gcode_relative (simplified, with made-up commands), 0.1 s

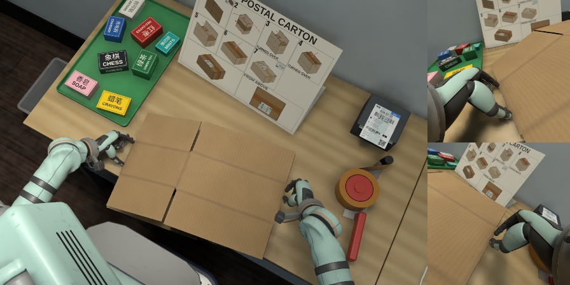R 445 -210 86, -7 36 -93, 98 19 0, 2, tips 13 30 103, 13 51 105, 5 37 58. L 354 236 15, 11 -53 -84, -98 -21 0, 40, tips 6 -3 105, 10 -74 106, 5 -37 57. Base. Camera 89 -176 1245, 31 16 -94, 49 -87 1

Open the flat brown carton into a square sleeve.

T1 G91 G1 X-1.4 Y9.6 Z16.9 A-3.6 B-1.1 C0.1 S30.4
T1 M100 (thumb) 0.3 -7.8 0.4
T1 M100 (index) 0.1 8.7 -0.1
T2 G91 G1 X-0.5 Y-0.1 Z0.2 A-0.7 B-0.4 C0.2 S7.3
